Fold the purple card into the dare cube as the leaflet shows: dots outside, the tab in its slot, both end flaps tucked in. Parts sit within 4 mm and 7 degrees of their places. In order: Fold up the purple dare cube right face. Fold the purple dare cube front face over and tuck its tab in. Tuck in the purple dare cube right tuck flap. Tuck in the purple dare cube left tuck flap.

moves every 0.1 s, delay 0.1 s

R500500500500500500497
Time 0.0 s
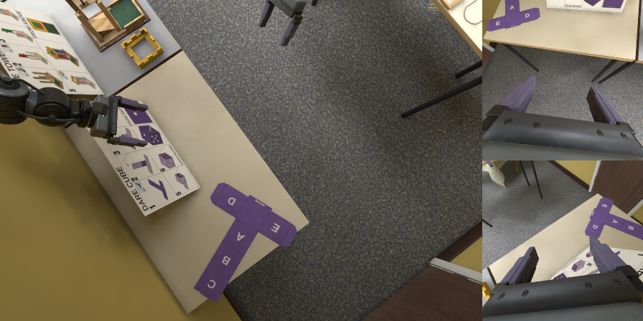C584 R437694298574567496506487401094e329644348 L529713376466578448437523575094e557614474

R503499497500501500500 L505498497501495503500
R507498493501503500491 L513496493501488509500
R513496489501506500500 L521492488502481515500
R516496487501507500494 L527489485503475519500
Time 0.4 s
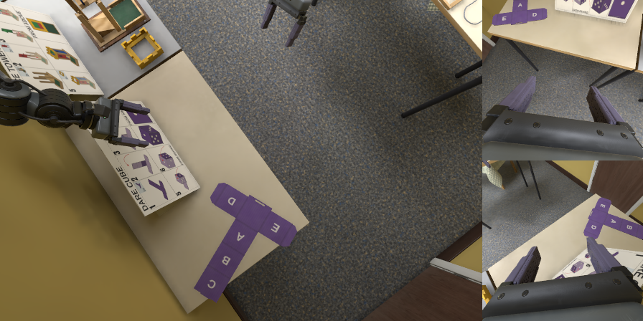C584 R440693296574567494503488401085e331645347 L533712374466576444427515566094e557615474

R517495484501508500500 L530486482503473521500
R517495483501508501494 L529485482503474522500
R517495484501508501500 L528483483503475523500
R516495483501508500494 L527482484502476524500
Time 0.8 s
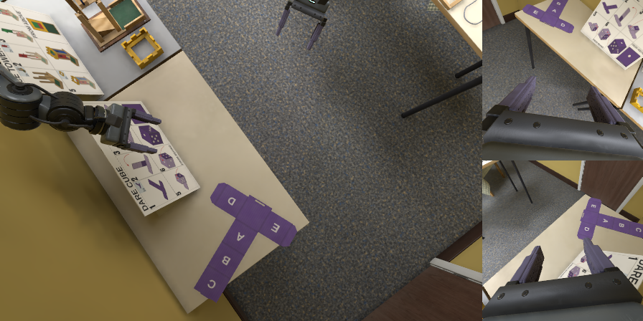C584 R447691289572568487491489401073e338647344 L545705366466568434407484532094e557617475

R515496484501508500500 L526481483502477525500
R515495483501508500494 L524480483503478526500
R516494482501508500500e521505494 L523478483503480526500
R515495482502509500495 L522477484503481527500
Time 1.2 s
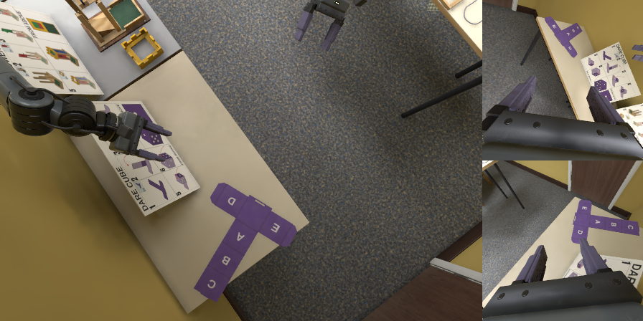C584 R454689281570568479479491403061e346649341 L557697359466557425415448498094e556619475

R515496483502509501500 L521476485503481528500
R514495482501508501494 L519476485503482528500
R514494481501508500500 L517476485503483529500
R514495482501508500494 L516475485503484530500
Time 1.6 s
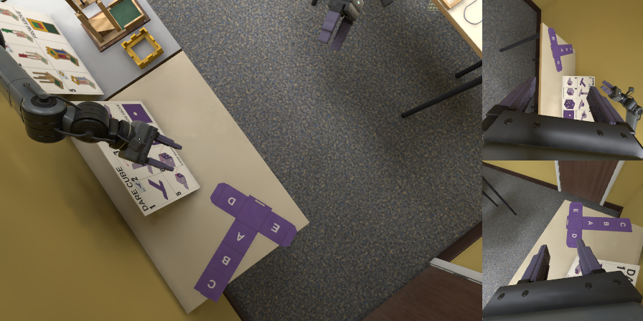C584 R461687273566569472467494406050e355650338 L566686352466546418448418475094e555621472

R513496482501508500500 L515475485504485531500
R513495482501508500494 L514474485504486532500
R513494481501508501500 L514473486504487533500
R512495481501508501494e522498495 L512474487504488534500
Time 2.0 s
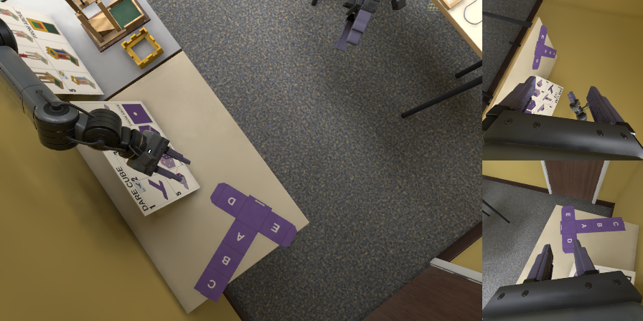C584 R467685265562570466456495410038e363649335 L572674345465534413499407464094e554624469

R512495481501508500500 L511474487504489535500
R512496481501509500494 L511474488504489536500
R511495480501509500500 L511474488504490536500
R511495481501508500495 L510475490504492537500
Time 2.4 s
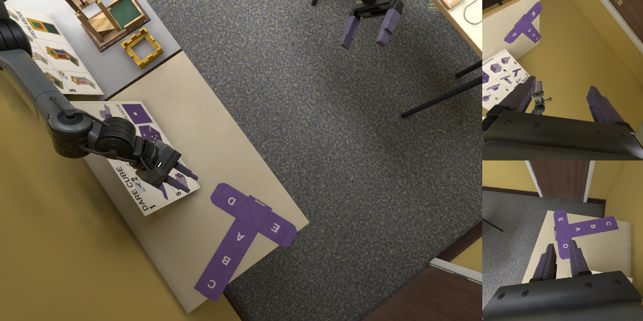C584 R472683256557571459445497417026e373647332 L577663340466521408554424463094e553627464

R510495480501508501500 L509476491504493539500
R511495480501508501494 L510476491504494539500
R510494480501508500500 L510477493504495540500
R510495480501508500494 L510478495504496541500
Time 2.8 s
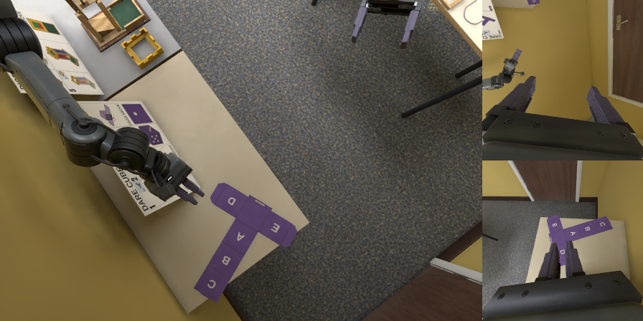C584 R477681247551572454435498424015e382643329 L582652336467506406590471467094e551630458

R509496480501508501500 L511480497504498542500
R509495479501508500500 L512481498503499543500
R510494479501509500500 L513482500502499543500
R509495479501509501492 L514485503502500544500
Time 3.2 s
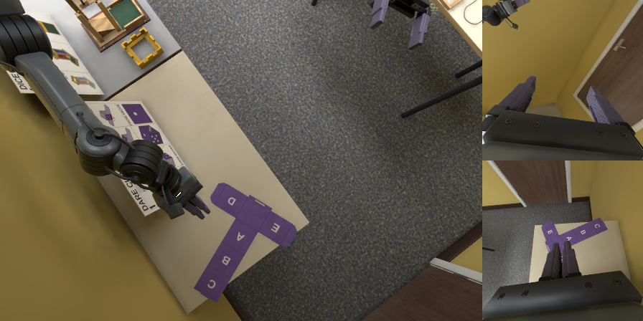C584 R481679238545573449426499433008e392637327 L587643335471491405589534470094e549632452

R507496482501507500500 L513488504502501539500
R505497486501505500500 L511492503501502530500
R503498492500503500500 L506496503500501518500
hold
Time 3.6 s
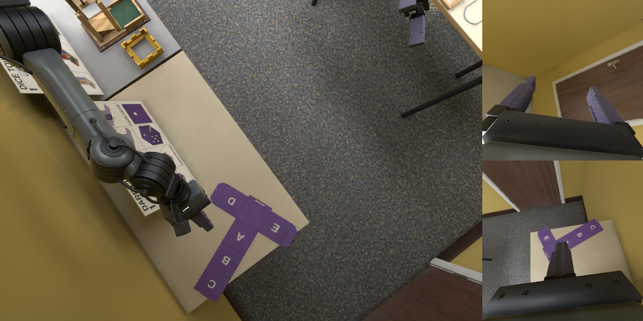C584 R484677231540575447420500440000e402628325 L592638336478480405559575470094e547634447

L500500501500500501500
hold
hold
hold
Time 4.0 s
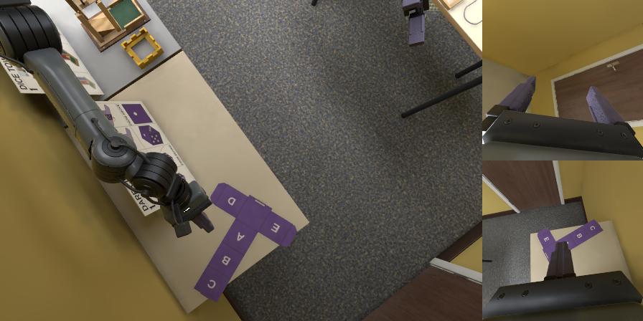C584 R484677231540574446420500441000e403628325 L592638336478479405557577470094e546634447

Re499493496
Re498487493
Re499484492
Re500485493
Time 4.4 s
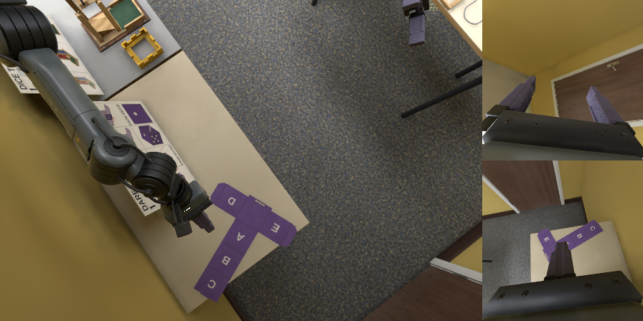C584 R484677231540574446420500441000e402625323 L593638336478479405557577470094e546634447

Re501486494
Re501486495
Re502485495
hold
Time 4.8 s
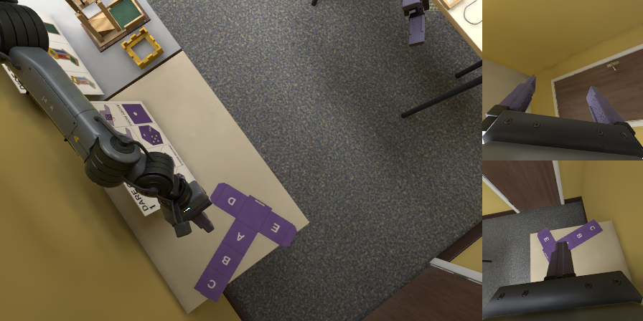C584 R484677231540574446420500441000e402618321 L592638336478479405557577470094e546634447

Re502488497
Re503485496
Re503487497
Re503489498
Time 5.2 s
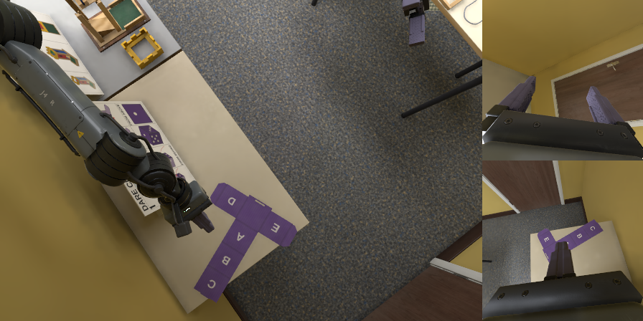C584 R484677231540574446420500441000e403613319 L593638336478479405557577470094e546634447

Re503488498
Re504489498
Re504489498
Re503489499
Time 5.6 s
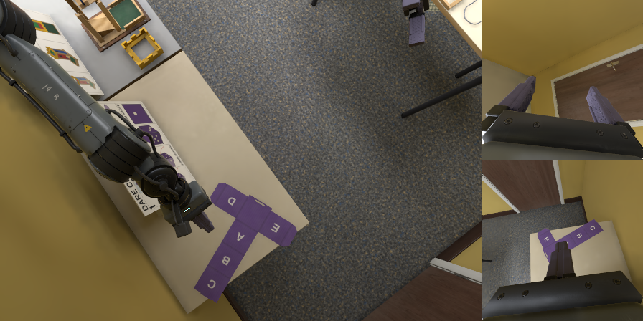C584 R484677231540574446420500441000e404608319 L592638336478479405557577470094e546634447

Re503489499
hold
R500500500e502493500
Re503496499
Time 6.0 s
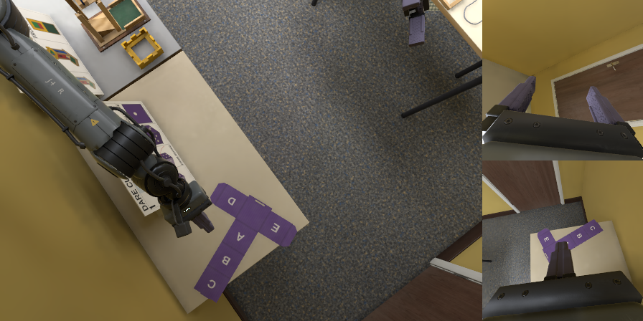C584 R484677231540574446420500441000e405604318 L592638336478479405557577470094e546634447

hold
hold
hold
B501502499
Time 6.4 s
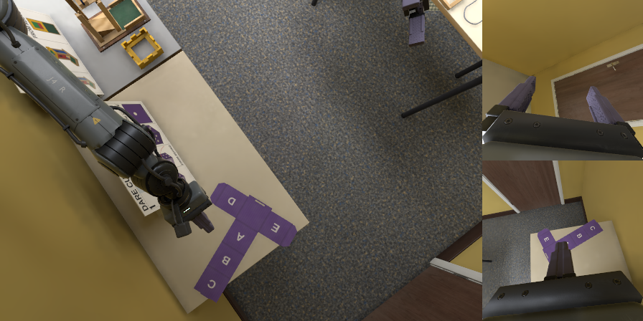C584 R484677231540574446420500441000e405603318 L592638336478479405557577470094e546634447

B507509494
B517520487
B526531481
B532538477
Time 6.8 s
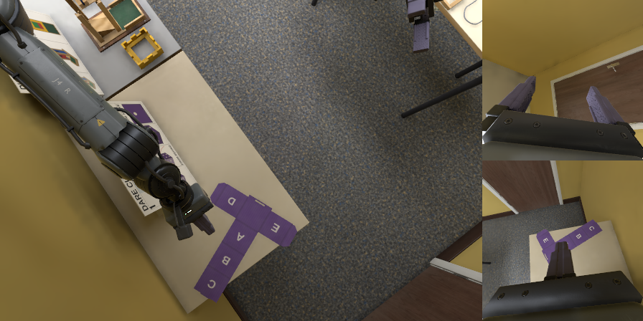C584 R486677229538574445418500443000e408603318 L597639331476479405556577469094e552635444

B533540475
B530537476
B524529481
B515518489
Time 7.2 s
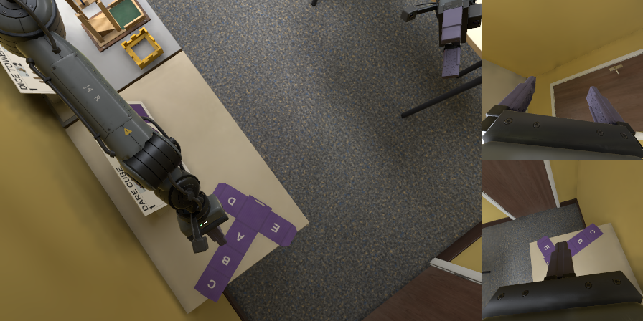C584 R493677222534574442414500449000e421603318 L611638317469479407554576465094e573634433

hold
hold
hold
hold
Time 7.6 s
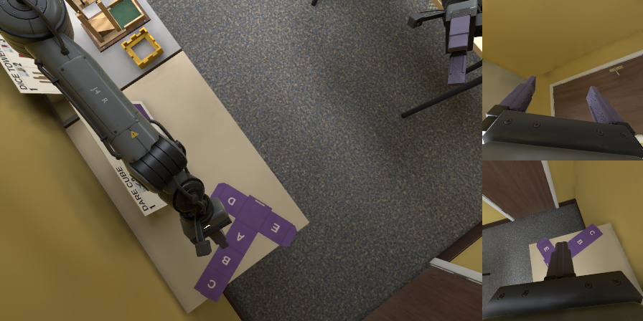C584 R493677221533574442413500450000e425603317 L612638314468479408553577464094e579634429

hold
hold
hold
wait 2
R500503500 L500503500
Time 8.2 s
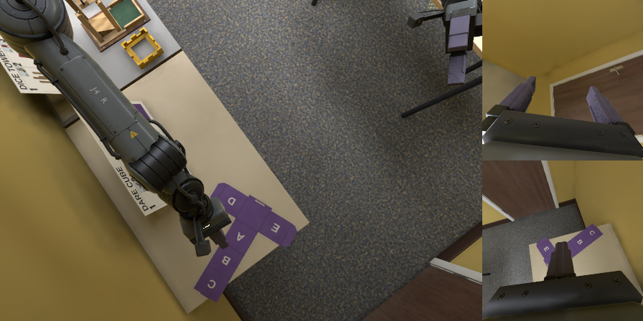C584 R493677221534574442413500450000e425603317 L613638314468479408553577464094e579634430

R500506500e500506500 L500506500e500506500
R500510500e499511500 L500510500e500512500
R500514500e499514500 L500514500e500516500
R500517500e500517500 L500516500e500518500
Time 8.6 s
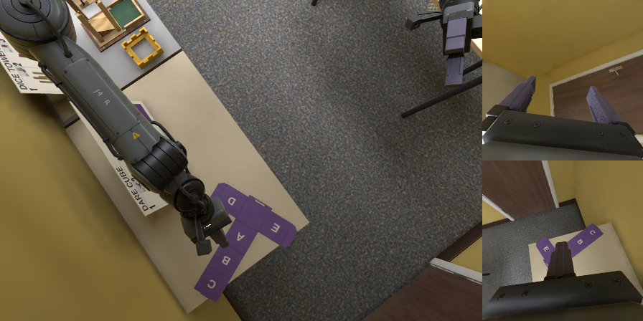C584 R493680221534574442413500450000e425605317 L613641314468479408553577464094e579637429

R500520500e500520500 L500520500e500520500
R500523500e501522500 L500524500e500521500
R500526500e502525501 L500526500e500521499
R500526500e501525501 L500525500e500520499
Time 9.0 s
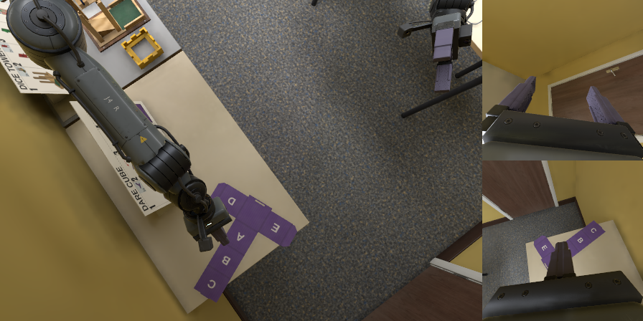C584 R493689221534574442413500450000e425614317 L613650314468479408553577464094e579645429

R500523500e500522500 L500522500e500520499
R500519500e500520500 L500520500e500521500
R500519500e500520500 L500520500e500521500
R500520500e500520500 L500521500e500520500
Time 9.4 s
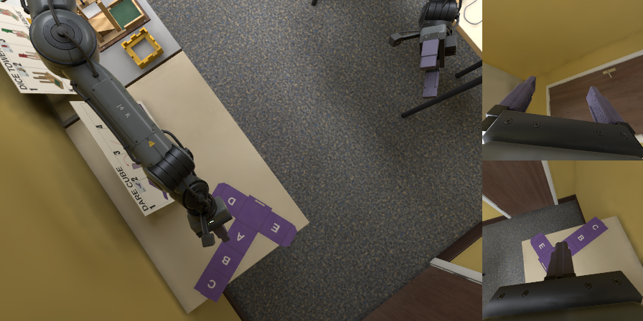C584 R493699221534574442413500450000e425624318 L613660314468479408553577464094e579655429

R500520500e500519500 L500520500e500520500
R500520500e500520500 L500520500e500520500
R500519500e500520500 L500520500e500520500
R500519500e500520500 L500519500e500520500
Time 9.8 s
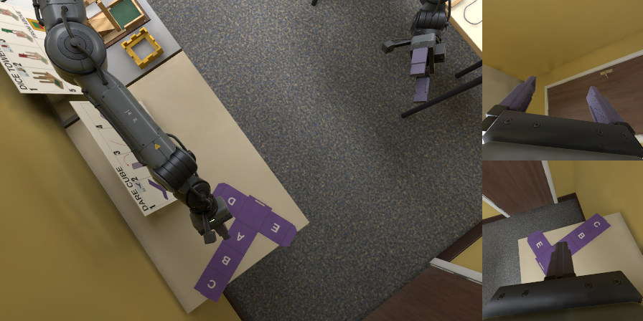C584 R493708221534574442414500450000e425633318 L613669314468479408553577464094e579664429

R500519500e500519500 L500519500e500520500
R500521500e500520500 L500520500e500520500
R500520500e500520500 L500520500e500520500
R500519500e500520500 L500519500e500520500
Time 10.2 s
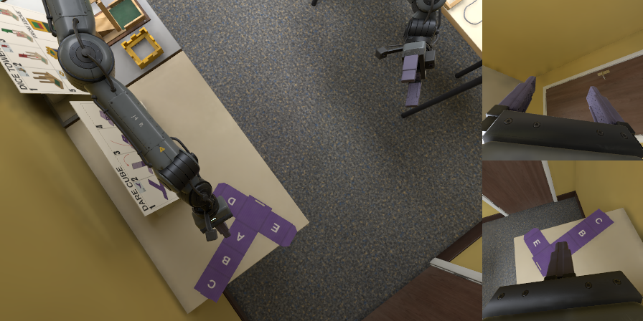C584 R493717221534574442413500450000e425642318 L613678314468479408553577464094e579672429

R500518500e500519500 L500519500e500520500
R500521500e500520500 L500521500e500520500
R500520500e500520500 L500520500e500520500
R500521500e500521500 L500520500e500520500
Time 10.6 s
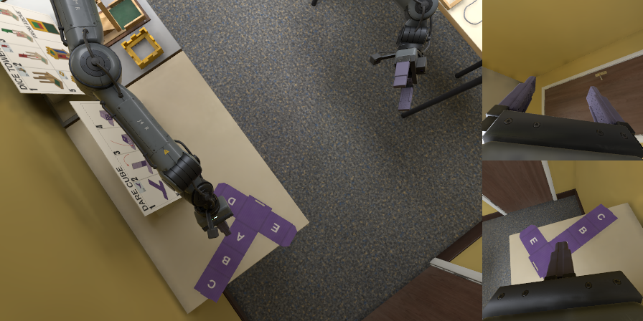C584 R493726221534574442413500450000e425651318 L613687314468479408553577464094e579681429

R500519500e500520500 L500519500e500520500
R500520500e500520500 L500520500e500520500
R500520500e500520500 L500521500e500520500
R500520500e500520500 L500520500e500520500
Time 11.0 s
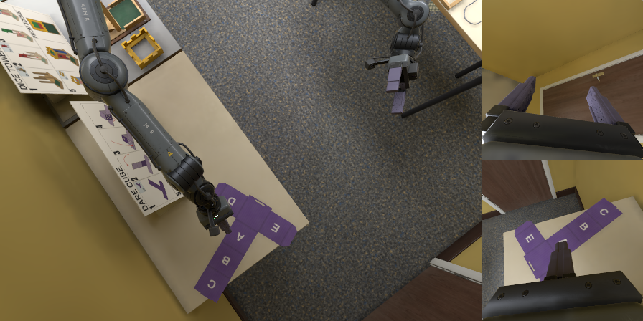C584 R493735221534574442413500450000e425660318 L613696314468479408553577464094e579690429

R500519500e500519500 L500519500e500520500
R500519500e500519500 L500519500e500520501
R500519500e500519500 L500519500e500519500
R500519500e500519500 L500519500e500519500
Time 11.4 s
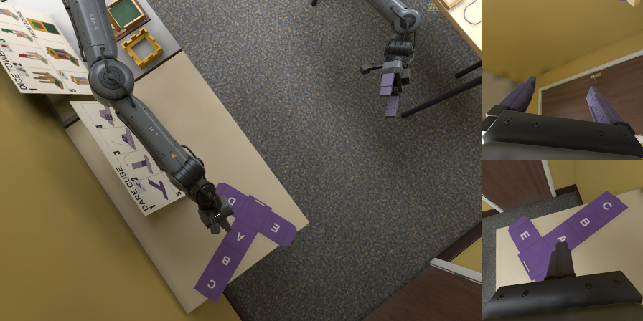C584 R493743221534574442413500450000e425669318 L612705314468479408553577464094e579699429

R500519500e500519500 L500519500e500519500
R500518500e500519500 L500519500e500519500
R500519500e500519500 L501519500e500519500
R500518500e499518500 L500517500e500520501
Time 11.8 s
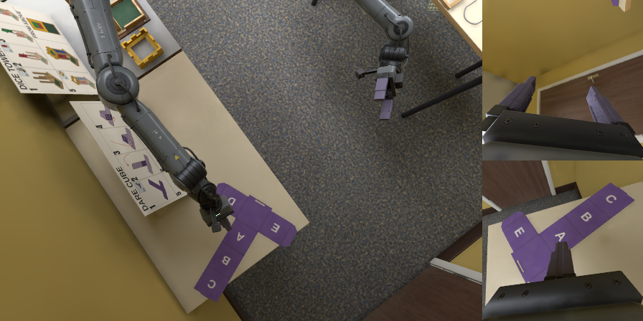C584 R493752221534574442413500450000e425677318 L613713314468479408553577464094e579708429

R500514500e498516499 L500514500e500520502
R500510500e498512499 L500510500e500516501
R500507500e499508500 L500507500e500510500
Le500503500
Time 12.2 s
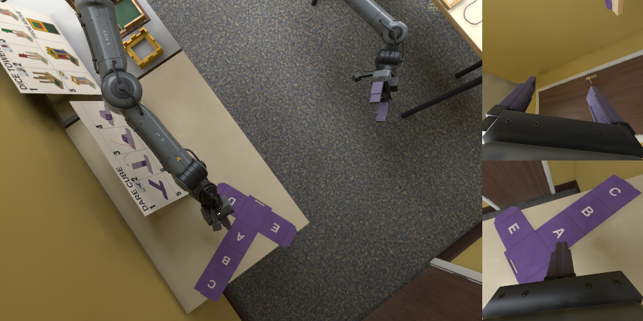C584 R493758221534574442413500450000e425684317 L613720314468479408553577464094e579716430

hold
hold
hold
hold
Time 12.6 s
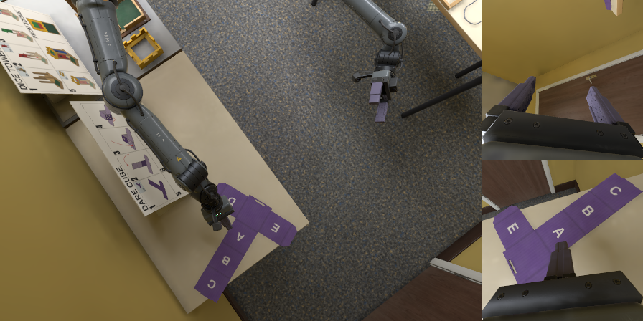C584 R493759221534574442413500450000e424685317 L613720314468479408553577464094e579717430

R503521503500501500500
R507538506500502500500
R506534507
R502518503500501500500
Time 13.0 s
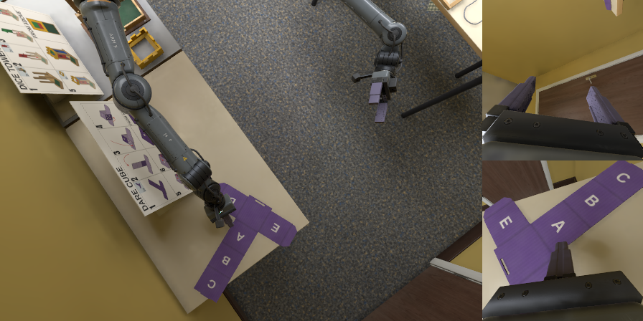C584 R495769223533574442413500451000e428690319 L612720314468479408553577464094e579717429

R499508499
R499505499
R504503504
R508501510
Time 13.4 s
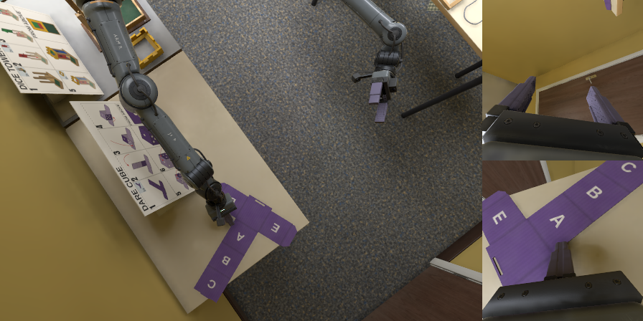C584 R495773223532574441412500452000e431694321 L612720314468479408553577464094e579717430

R513501518
R516501522
R517501524
R517501523
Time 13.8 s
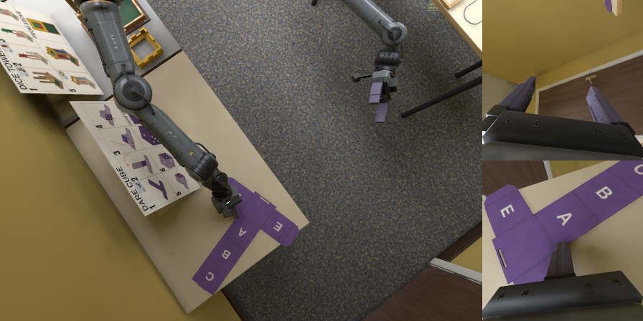C584 R501773231532574441412500452000e428692320 L612720314468479408553577464094e579717430

R513501517
R509500511
R505494506
R501486504501499500540
